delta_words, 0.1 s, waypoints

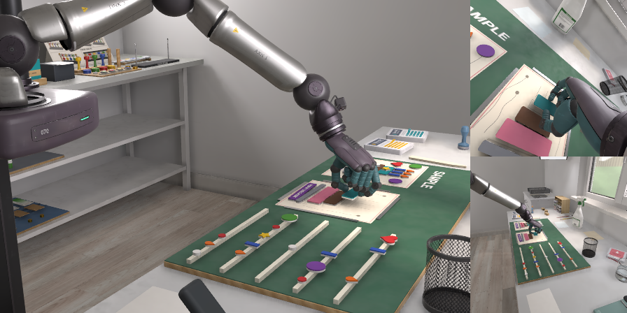R 243 437 1207, -8 100 5, 85 9 -52, 12, tips 18 27 107, 18 64 109, 7 45 64, -10 41 58, -22 41 52. Camera 1216, 0 28 96, 100 1 0

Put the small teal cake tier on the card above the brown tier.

R right 2 down 15 away 6 tipaway 0 close 12t500503498i501494498m500500500r500500500l501499501
